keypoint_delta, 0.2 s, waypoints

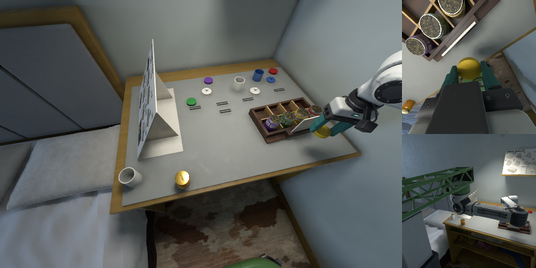R 432 392 264, 0 100 0, 97 0 -26, 54. Base. Head -12 58. Camera 542, 0 85 53, 100 0 0

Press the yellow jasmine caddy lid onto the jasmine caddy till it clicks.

R508479545514501497486501500
